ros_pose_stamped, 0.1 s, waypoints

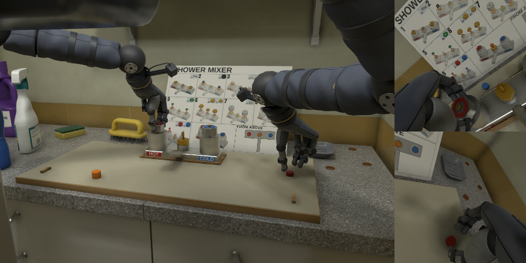R 520 -300 50, 1 0 -100, 74 -67 0, 32, tips 15 23 125, 23 70 125, 6 70 125, -10 40 66, -21 39 60. L 608 79 109, 1 0 -100, -100 6 -1, 33, tips 15 -22 124, 24 -70 125, 5 -70 124, -10 -43 56, -22 -41 51. Camera -262 -254 335, 94 23 -26, 23 -97 -1
right_pose: {position: {x: 0.5200, y: -0.2995, z: 0.0503}, orientation: {x: -0.915, y: -0.404, z: -0.003, w: 0.000}}
right_gripper: {position: 0.0316}
right_thumb: {thumb_x: 0.0149, thumb_y: 0.0232, thumb_z: 0.1246}
right_index: {index_x: 0.0234, index_y: 0.0698, index_z: 0.1251}
right_middle: {middle_x: 0.0061, middle_y: 0.0699, middle_z: 0.1249}
right_ring: {ring_x: -0.0099, ring_y: 0.0400, ring_z: 0.0660}
right_little: {little_x: -0.0215, little_y: 0.0392, little_z: 0.0598}
left_pose: {position: {x: 0.6081, y: 0.0789, z: 0.1094}, orientation: {x: -0.684, y: 0.730, z: -0.005, w: 0.005}}
left_gripper: {position: 0.0334}
left_thumb: {thumb_x: 0.0149, thumb_y: -0.0216, thumb_z: 0.1239}
left_index: {index_x: 0.0237, index_y: -0.0698, index_z: 0.1249}
left_middle: {middle_x: 0.0052, middle_y: -0.0702, middle_z: 0.1239}
left_ring: {ring_x: -0.0101, ring_y: -0.0426, ring_z: 0.0559}
left_little: {little_x: -0.0218, little_y: -0.0414, little_z: 0.0511}

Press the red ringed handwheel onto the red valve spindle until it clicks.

right_pose: {position: {x: 0.5222, y: -0.2996, z: 0.0500}, orientation: {x: -0.916, y: -0.402, z: -0.003, w: 0.001}}
right_gripper: {position: 0.0311}
right_thumb: {thumb_x: 0.0154, thumb_y: 0.0236, thumb_z: 0.1238}
right_index: {index_x: 0.0234, index_y: 0.0700, index_z: 0.1251}
right_middle: {middle_x: 0.0061, middle_y: 0.0701, middle_z: 0.1250}
right_little: {little_x: -0.0212, little_y: 0.0393, little_z: 0.0599}
left_pose: {position: {x: 0.6076, y: 0.0795, z: 0.1102}, orientation: {x: -0.683, y: 0.731, z: 0.001, w: 0.002}}
left_gripper: {position: 0.0209}
left_thumb: {thumb_x: 0.0148, thumb_y: -0.0206, thumb_z: 0.1239}
left_index: {index_x: 0.0237, index_y: -0.0708, index_z: 0.1249}
left_middle: {middle_x: 0.0052, middle_y: -0.0712, middle_z: 0.1239}
left_ring: {ring_x: -0.0097, ring_y: -0.0413, ring_z: 0.0573}
left_little: {little_x: -0.0214, little_y: -0.0412, little_z: 0.0516}
